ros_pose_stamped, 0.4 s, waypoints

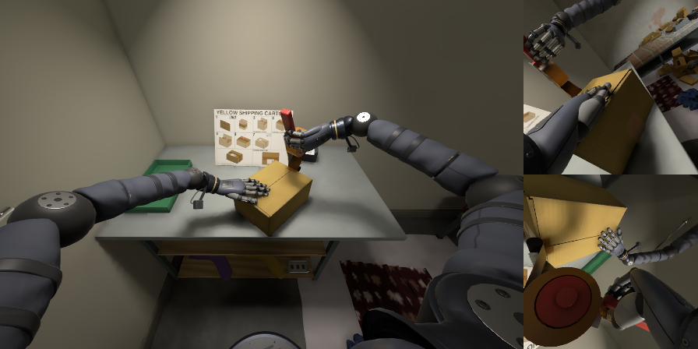R 626 -312 1086, 92 36 -15, -39 82 -42, 17, tips 16 29 124, 20 59 125, 4 61 125, -13 62 121, -30 61 110. L 560 -105 862, -6 -34 -94, 15 93 -34, 30, tips 56 -104 74, 27 -143 98, 4 -153 102, -18 -145 98, -40 -123 85. Base. Head -19 41. Camera 129 -27 1399, 71 -24 -66, -32 -95 0
right_pose: {position: {x: 0.6263, y: -0.3118, z: 1.0860}, orientation: {x: -0.298, y: 0.698, z: -0.020, w: 0.651}}
right_gripper: {position: 0.0166}
right_thumb: {thumb_x: 0.0158, thumb_y: 0.0287, thumb_z: 0.1243}
right_index: {index_x: 0.0202, index_y: 0.0594, index_z: 0.1250}
right_middle: {middle_x: 0.0040, middle_y: 0.0612, middle_z: 0.1253}
right_ring: {ring_x: -0.0127, ring_y: 0.0619, ring_z: 0.1208}
right_little: {little_x: -0.0303, little_y: 0.0610, little_z: 0.1096}
left_pose: {position: {x: 0.5602, y: -0.1053, z: 0.8622}, orientation: {x: -0.081, y: -0.981, z: 0.173, w: 0.016}}
left_gripper: {position: 0.0296}
left_thumb: {thumb_x: 0.0558, thumb_y: -0.1035, thumb_z: 0.0741}
left_index: {index_x: 0.0266, index_y: -0.1432, index_z: 0.0976}
left_middle: {middle_x: 0.0041, middle_y: -0.1531, middle_z: 0.1021}
left_ring: {ring_x: -0.0179, ring_y: -0.1451, ring_z: 0.0976}
left_little: {little_x: -0.0400, little_y: -0.1226, little_z: 0.0847}
base: {forward: 0.0000, left: 0.0000, turn_left: 0.000}
head: {pan: -0.328, tilt: 0.722}

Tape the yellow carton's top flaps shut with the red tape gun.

right_pose: {position: {x: 0.6049, y: -0.2694, z: 1.0770}, orientation: {x: -0.347, y: 0.671, z: -0.075, w: 0.651}}
right_gripper: {position: 0.0019}
right_thumb: {thumb_x: 0.0252, thumb_y: 0.0657, thumb_z: 0.1073}
right_index: {index_x: 0.0198, index_y: 0.0453, index_z: 0.1195}
right_middle: {middle_x: 0.0041, middle_y: 0.0568, middle_z: 0.1234}
right_ring: {ring_x: -0.0125, ring_y: 0.0586, ring_z: 0.1197}
right_little: {little_x: -0.0323, little_y: 0.0568, little_z: 0.1086}
left_pose: {position: {x: 0.5591, y: -0.1040, z: 0.8548}, orientation: {x: -0.083, y: -0.984, z: 0.154, w: 0.019}}
left_gripper: {position: 0.0151}
left_index: {index_x: 0.0272, index_y: -0.1426, index_z: 0.0975}
left_middle: {middle_x: 0.0052, middle_y: -0.1441, middle_z: 0.1105}
left_ring: {ring_x: -0.0179, ring_y: -0.1423, ring_z: 0.0989}
left_little: {little_x: -0.0399, little_y: -0.1230, little_z: 0.0848}
base: {forward: 0.0000, left: -0.0001, turn_left: 0.000}
